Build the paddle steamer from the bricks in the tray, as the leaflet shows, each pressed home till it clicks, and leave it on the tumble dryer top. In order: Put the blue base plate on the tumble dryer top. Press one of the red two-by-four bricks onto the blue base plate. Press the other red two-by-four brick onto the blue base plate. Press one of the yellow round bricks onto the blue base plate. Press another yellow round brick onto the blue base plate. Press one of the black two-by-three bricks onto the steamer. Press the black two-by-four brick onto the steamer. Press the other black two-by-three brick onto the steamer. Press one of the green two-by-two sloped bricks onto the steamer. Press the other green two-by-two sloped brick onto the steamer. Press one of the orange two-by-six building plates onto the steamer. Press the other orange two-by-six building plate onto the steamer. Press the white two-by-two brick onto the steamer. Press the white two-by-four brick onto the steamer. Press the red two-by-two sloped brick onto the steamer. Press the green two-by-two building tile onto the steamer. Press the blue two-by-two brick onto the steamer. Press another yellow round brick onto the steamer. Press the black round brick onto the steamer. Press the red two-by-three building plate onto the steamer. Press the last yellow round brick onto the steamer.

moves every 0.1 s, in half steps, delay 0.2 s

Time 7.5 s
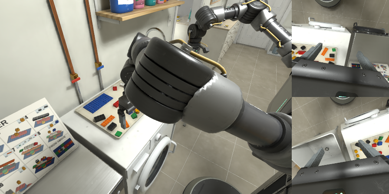C540 R568614458500600500434500425110e629533461 L491618356500600500434500425110e507533298

hold
B500500495
B500500482
R503500501 L501500502 B500500464
B500500448
R507500508 L506498509 B500500438
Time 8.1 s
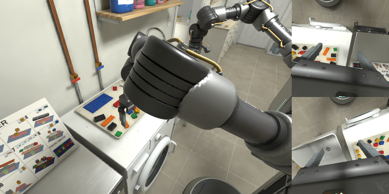C540 R570614459500600500433500426110e631533461 L491618358500600500433500426110e506533301

B500500433
B500500434
B500500439
B500500451
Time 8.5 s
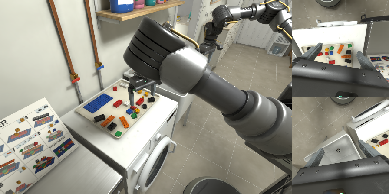C540 R598614473500600500419500441110e654533462 L501618390500600500419500441110e503533326

R497500497 B500500466
L497500497 B500500484
R495500498 B505500492
R494498496 L496500495 B516500487
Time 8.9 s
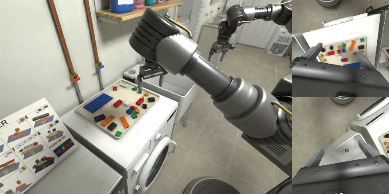C540 R617614478500600500412499452110e674533460 L510618408500600500412500452110e504533348

L496502500 B529499474
R500506511 L498504512 B541499462
B551498454
B558497447
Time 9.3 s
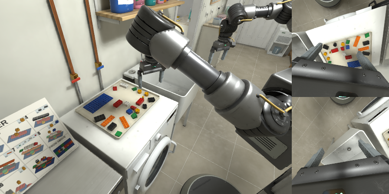C540 R620613485500600501410500457110e677533464 L509617421500600501410500457110e502533359

R502502506 L502502506 B561497444
B560497446
B557497449
B551498453
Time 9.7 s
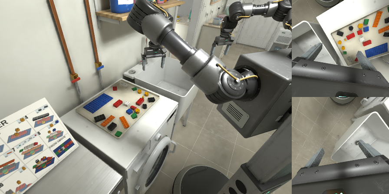C540 R633614509500600500405500470110e687533479 L515618461500600500405500470110e498533403

B542498462
B530499472
L501496491 B518499485
R496494489 L497494486
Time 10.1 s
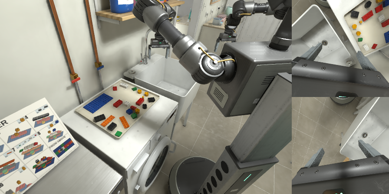C540 R651615531500600499401500484110e698533492 L526619502500600499401500485110e501533443

hold
hold
hold
hold
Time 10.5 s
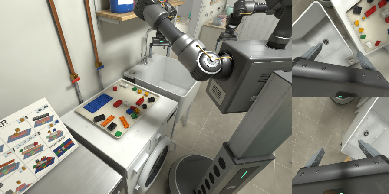C540 R652614533500600500401500486110e700533495 L527618505500600500401500486110e502533451

hold
R500506500 L500506500
R499514496e500516500 L499516496e500518500
R499528496e499532498 L499530496e499532498
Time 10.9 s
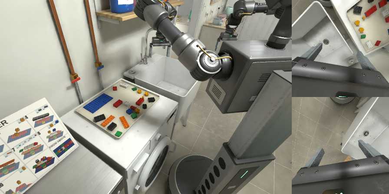C540 R652615533500600500401500486110e700533495 L527618505500600500401500486110e501533451

R500542500e500544500 L500542500e499544498
R501552502e501548502 L501552502e498548501
R501556502e501550504 L501554502e499550503
R500550500e499548503 L499548498e498546501
